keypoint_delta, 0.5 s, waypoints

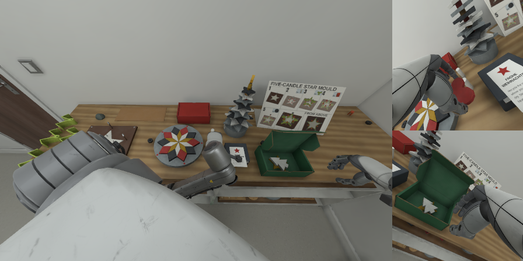R 533 490 184, 1 99 14, 6 -14 99, 29, tips 15 28 134, 24 74 136, 6 74 135, -12 74 131. L 98 570 351, 5 98 19, -7 19 -98, 45, tips 12 -8 134, 17 -89 136, 7 -48 68, -11 -46 60. Base. Head 36 51. Camera 695, 0 78 63, 100 0 0

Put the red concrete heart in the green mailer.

R500500500500500496500499504t500500500i500500500 L661496405500497523529500484t504471497i502529495m500500500r500500500 B500500500 E500499
